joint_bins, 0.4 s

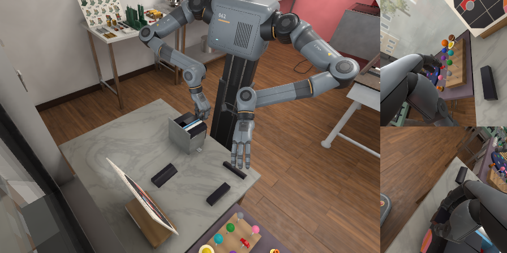R joints 40 50 -79 129 40 -58 12, 359 -10 129, -1 -20 -98, 22 95 -20, 21, tips 16 28 123, 25 66 124, 6 65 124, -14 43 56. L joints 42 73 -75 122 12 -77 89, 545 278 203, 9 30 -95, -96 -23 -16, 96, tips 17 26 116, 30 -118 116, 6 -120 116, -19 -120 113. Torso joints 853. Base. Camera 1121 370 854, -63 -35 -69, -54 84 6

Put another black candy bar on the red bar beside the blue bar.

128 128 128 128 127 128 128 71 127 119 130 128 134 128 128 134 129 128 128 128 128 128 128 128 128 128 128 255 128 128 128 128 128 128 128 128 128 128 128 128 128 128 128 128
